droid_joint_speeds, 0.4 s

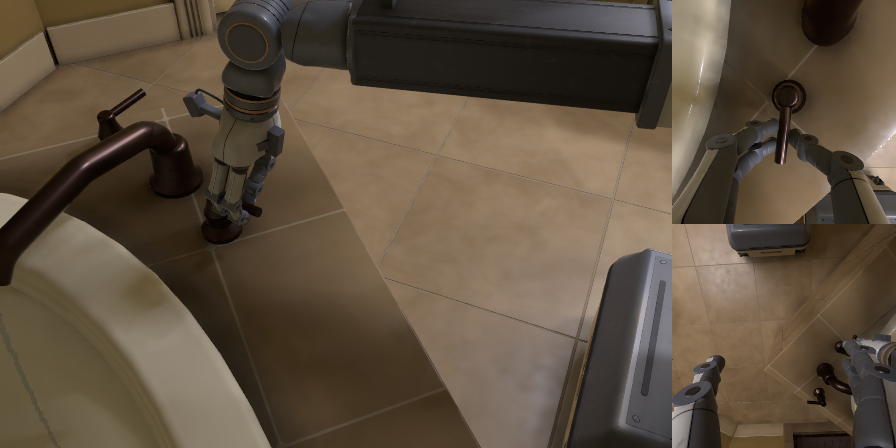R joints -21 111 276 0 -111 -69, 656 65 878, 0 0 -100, 0 100 0, 126, tips 0 -75 146, 12 74 147, -12 74 147. L joints 10 89 239 -2 -78 74, 743 299 619, 18 6 -98, -10 -99 -8, 7, tips 0 11 145, 12 -12 147, -12 -13 147. Torso joints 364. Camera 362 824 1215, 31 -64 -71, -91 -41 -3

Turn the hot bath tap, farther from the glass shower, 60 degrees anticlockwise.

[0.00, 0.00, 0.000, 0.00, 0.00, 0.00, 0.00, 0.000, 0.000, 0.000, 0.000, 0.000, 0.000, 0.000, 0.000, 0.000, -0.09, 0.00, 0.009, -0.14, -0.05, 0.76, 1.00, 0.000, 0.000, 0.000, 0.000, 0.000, 0.000, 0.000, 0.000, 0.000, 0.000]
